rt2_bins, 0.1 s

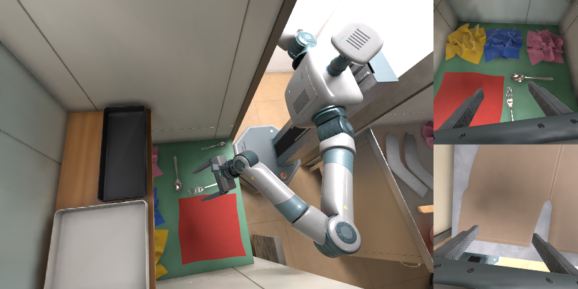R 492 -239 929, 0 0 -100, 0 -100 0, 128. L 635 358 970, 56 5 -83, 20 -98 7, 107. Base. Camera 697 551 1850, -16 -38 -91, -98 14 12

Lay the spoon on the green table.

0 128 128 128 128 128 128 0 131 124 125 122 131 141 56 128 128 128
